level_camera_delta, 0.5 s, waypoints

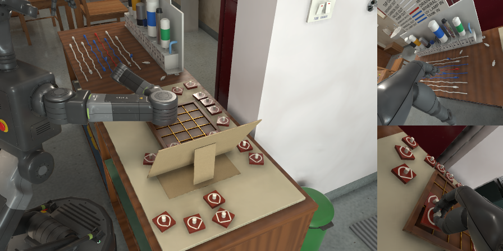R -142 843 1218, 11 99 -5, 92 -9 39, 3, tips 15 39 123, 25 58 125, 6 56 124, -10 43 56, -22 42 51. L -538 512 1482, 0 100 0, -52 0 -86, 96, tips 15 12 123, 21 -106 124, 4 -106 125, -13 -107 122, -28 -104 102. Base. Camera 926, 1 61 79, 100 -1 0

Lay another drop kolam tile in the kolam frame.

R500505499500502498497t502513495i498491497m500494497r500500500l501500500 L499500501500500500500 B500500500
